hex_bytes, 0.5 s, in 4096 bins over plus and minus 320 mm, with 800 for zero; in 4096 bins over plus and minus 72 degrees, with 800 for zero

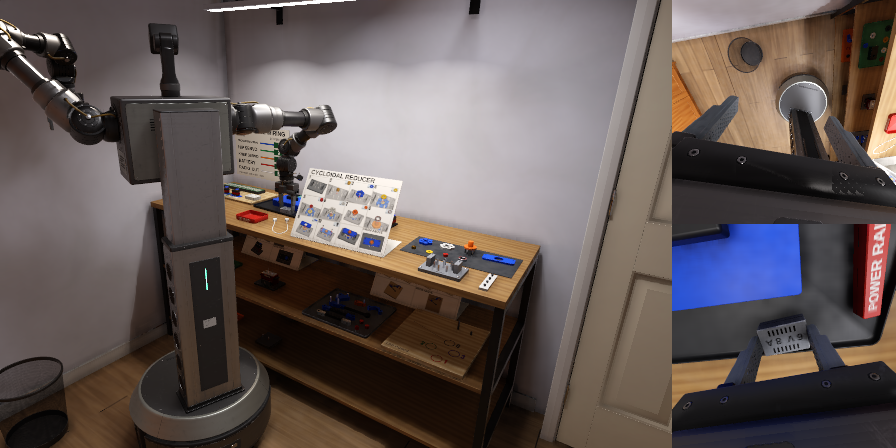R -221 604 2000, 0 100 0, 86 0 -50, 57. L -990 201 1655, 0 100 0, 82 0 57, 110. Base. Camera 639, 1 32 95, 100 -2 0

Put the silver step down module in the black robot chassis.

81482A6E3800800800949800800800800800800000800800800
